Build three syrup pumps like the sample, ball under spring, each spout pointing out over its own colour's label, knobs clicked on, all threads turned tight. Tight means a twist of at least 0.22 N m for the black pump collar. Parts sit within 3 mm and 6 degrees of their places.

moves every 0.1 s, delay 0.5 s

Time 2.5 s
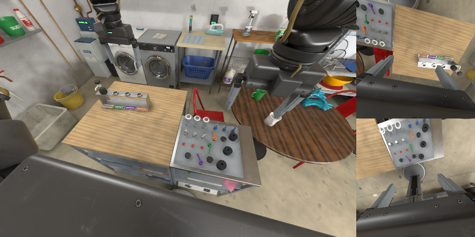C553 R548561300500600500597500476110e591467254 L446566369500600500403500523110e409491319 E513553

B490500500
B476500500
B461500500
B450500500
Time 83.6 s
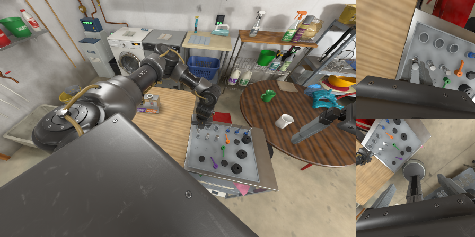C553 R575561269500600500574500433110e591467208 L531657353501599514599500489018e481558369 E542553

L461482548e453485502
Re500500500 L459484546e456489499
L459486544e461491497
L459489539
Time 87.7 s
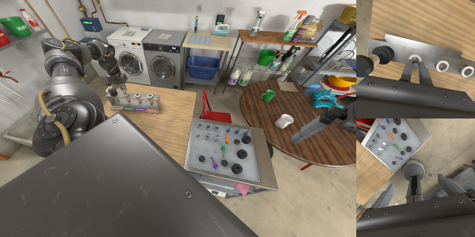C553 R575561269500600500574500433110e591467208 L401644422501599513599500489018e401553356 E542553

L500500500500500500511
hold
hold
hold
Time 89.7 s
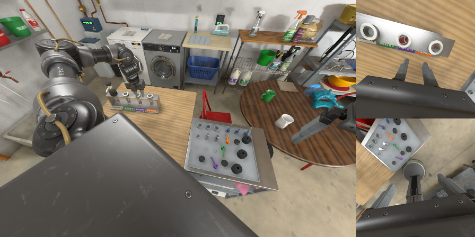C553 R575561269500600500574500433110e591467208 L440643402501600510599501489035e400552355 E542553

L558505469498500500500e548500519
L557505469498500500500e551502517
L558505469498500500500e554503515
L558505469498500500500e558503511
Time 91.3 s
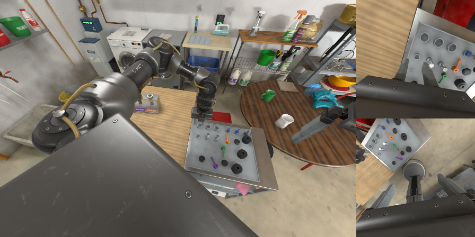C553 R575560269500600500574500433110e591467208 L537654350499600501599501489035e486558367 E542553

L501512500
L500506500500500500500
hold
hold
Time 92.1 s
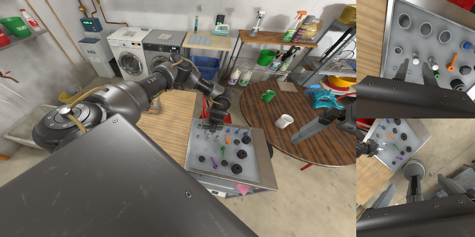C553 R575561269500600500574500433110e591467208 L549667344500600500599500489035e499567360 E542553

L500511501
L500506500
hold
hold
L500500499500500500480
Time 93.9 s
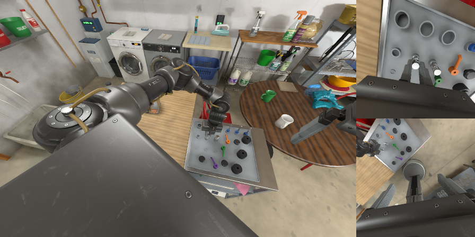C553 R575561269500600500574500433110e591467208 L549672344500600500599500489018e499571359 E542553

L464472522e461475519
L454474528e452476519
L447476530
L444478533
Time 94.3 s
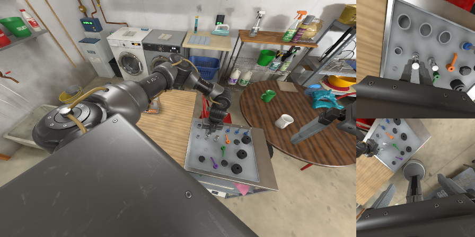C553 R575561269500600500574500433110e591467208 L547664345500600500599500489018e495564362 E542553

L443482533
L444482533
L444483533
L443483533e441486496
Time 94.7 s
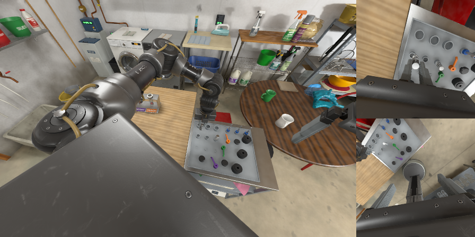C553 R575561269500600500574500433110e591467208 L531652355500600500599500489018e476555370 E542553

L444483533
L443483534
L443484534
L444484534
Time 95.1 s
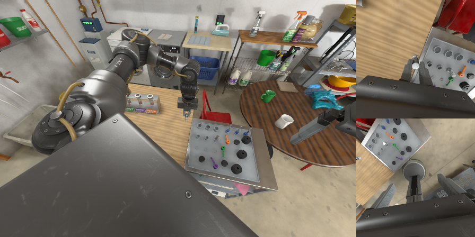C553 R575562269500600500574500433110e591467208 L507645369500600500599500488018e449550372 E542553

L444484534
L444484533
L443484533e473496487
L443485534e479495489
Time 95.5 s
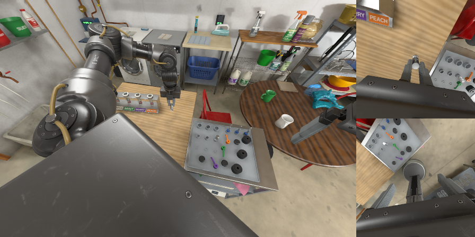C553 R575561269500600500574500433110e591467208 L483637383500600500599500488018e426546368 E542553

L443488534
L446492532
L451497530
L459504526
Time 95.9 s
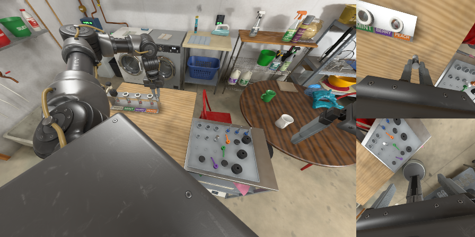C553 R575561269500600500574500433110e591467208 L460630397501600500599499489018e412545362 E542553

L469511520
L482516512
L493517506
L499512502
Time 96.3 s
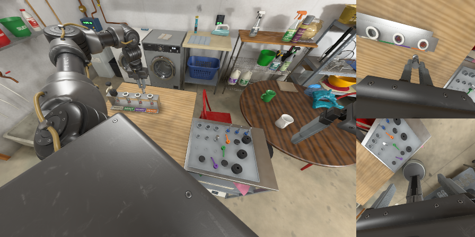C553 R575561269500600500574500433110e591467208 L436626411501600500599499489018e408544360 E542553

L501507500
hold
hold
hold
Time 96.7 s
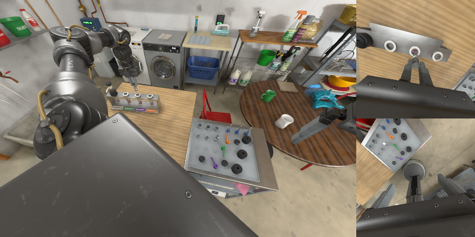C553 R575561269500600500574500433110e591467208 L425631418500600500599500489018e411547362 E542553

L500500500
hold
L500504500
L500508500
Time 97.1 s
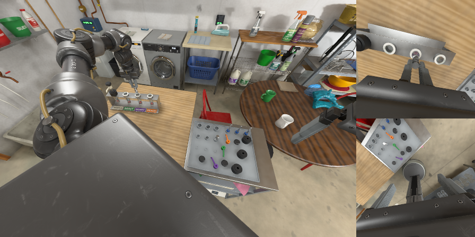C553 R575561269500600500574500433110e591467208 L425634418500600500599500489018e411547362 E542553

L500512500
L500515500
L500521501499500500500
L500524501
L501520500
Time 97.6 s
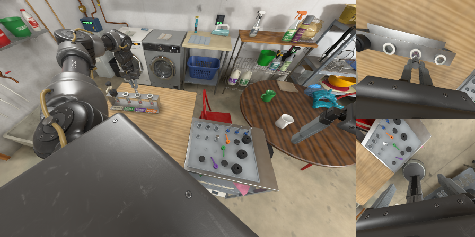C553 R575561269500600500574500433110e591467208 L424636419500600500599500488018e411548362 E542553

L500512500
L500505500
L500501499
hold
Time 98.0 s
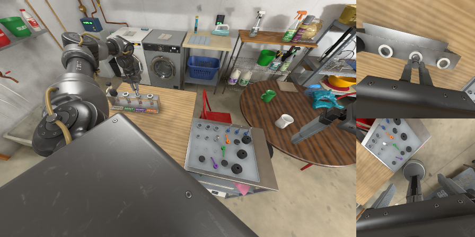C553 R575561269500600500574500433110e591467208 L425644419500600499599500488018e414552364 E542553

hold
hold
hold
L500499500499500500511
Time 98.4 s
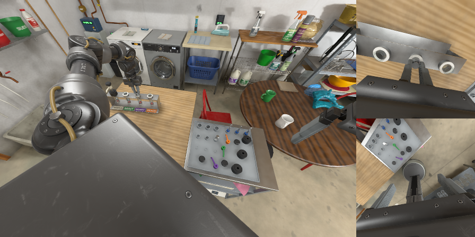C553 R575561269500600500574500433110e591467208 L424647419500600499599500489018e415553364 E542553

hold
hold
hold
hold
hold
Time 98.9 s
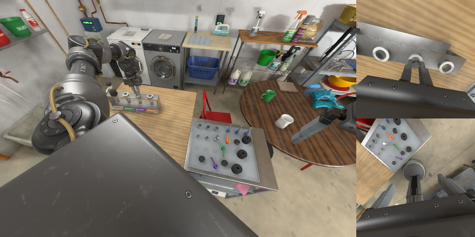C553 R575561269500600500574500433110e591467208 L424647419500600499599500489018e415553364 E542553

hold
L502492499501500500506
L506485497
L515482491
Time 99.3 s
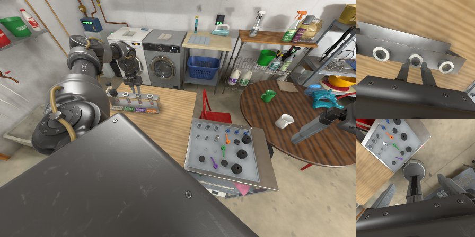C553 R575561269500600500574500433110e591467208 L425647419500600498599500488029e415553364 E542553

L525483485e492489495
L538487479e496490497
L547492473
L554498470
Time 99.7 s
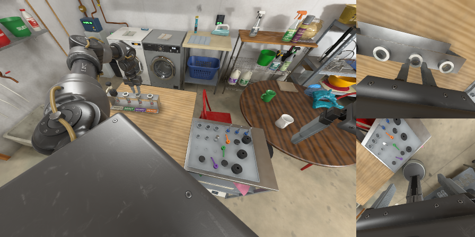C553 R575561269500600500574500433110e591467208 L425645419500600499599500489029e413552363 E542553

L556502468
L557504468
L557506468
L557507468e531500512
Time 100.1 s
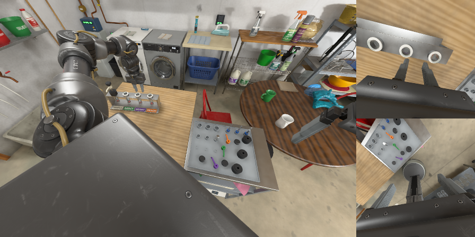C553 R575561269500600500574500433110e591467208 L438639412500600499599500488035e411548362 E542553

L557507468e535498513
L557507468
L557507468
L556507468
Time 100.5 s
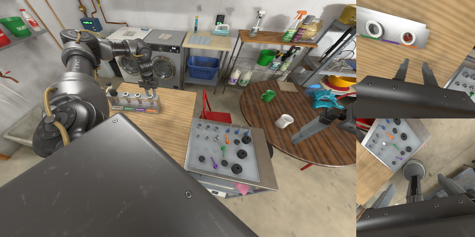C553 R575561269500600500574500433110e591467208 L461640399499600500599500489035e418549365 E542553

L557507468
L556507469e553504506
L556507469e556503502
L557507468
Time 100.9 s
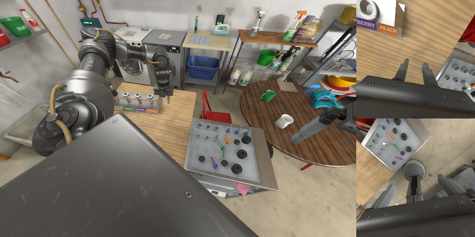C553 R575561269500600500574500433110e591467208 L485643385500600499599500488035e435549371 E542553

L557507468
L557507468501500500500
L556508469
L556511468
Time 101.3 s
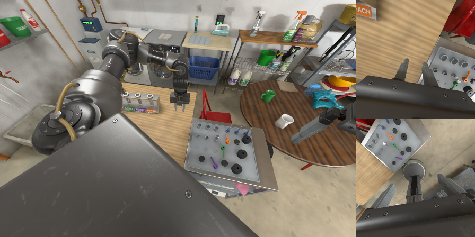C553 R575561269500600500574500433110e591467208 L509646372500600499599500489035e457551372 E542553

L555513469500500499500e554512478
L549516472e549512476
L543518476e543513475
L533520482
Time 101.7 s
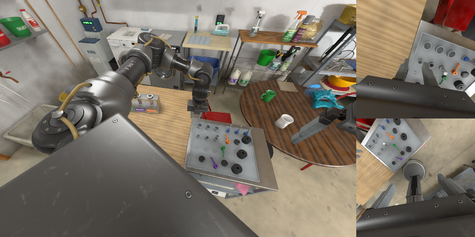C553 R575561269500600500574500433110e591467208 L533649358499600500599501489035e482555368 E542553

L522522487
L512521493
L505518498
L500512500
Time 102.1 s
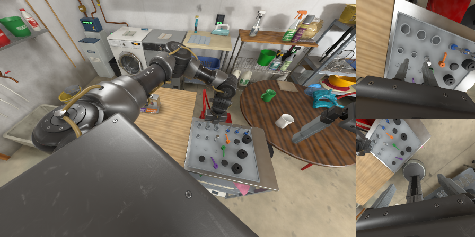C553 R575561269500600500574500433110e591467208 L554655346500600500599500489035e504561358 E542553

L500506500
hold
hold
hold
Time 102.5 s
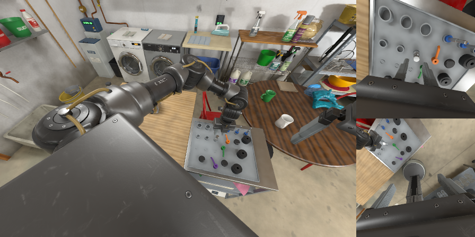C553 R575561269500600500574500433110e591467208 L563664341500600500599500489035e511567352 E542553

L500506500
L500512500
L500514500
L500511501
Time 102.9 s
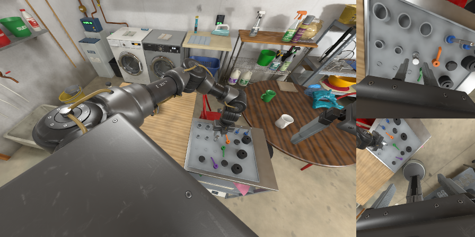C553 R575561269500600500574500433110e591467208 L563667341500600500599500489035e511569352 E542553

L500507500
hold
hold
L500499500500500500480
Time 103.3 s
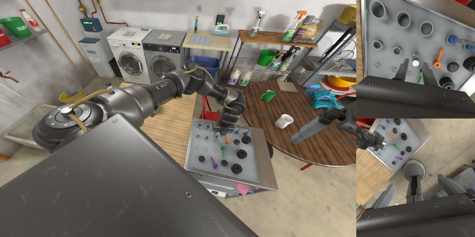C553 R575561269500600500574500433110e591467208 L563671341500600500599500489035e511571351 E542553

hold
hold
hold
hold
hold
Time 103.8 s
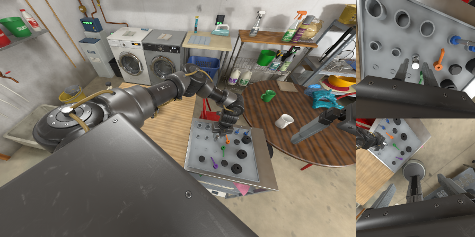C553 R575561269500600500574500433110e591467208 L563673341500600500599500489035e512572350 E542553

L500500500500500500496
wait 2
L500490500500500500505
L499480500
L494473503
L487472507
L478471514
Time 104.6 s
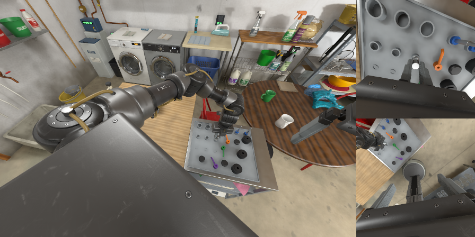C553 R575561269500600500574500433110e591467208 L563672341500600500599500489018e512572350 E542553

L468472521
L458474527e457477526
L451476532e452476525
Re500500500 L447478534e446480523
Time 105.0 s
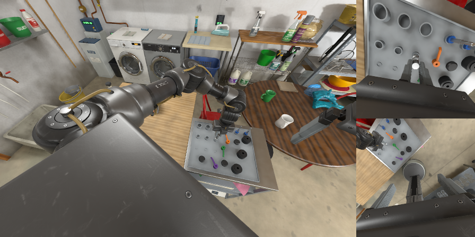C553 R575561269500600500574500433110e591467208 L562664342500600500599500489018e508566355 E542553

L446480534e444483520
L446482533
L447481535
L447484534
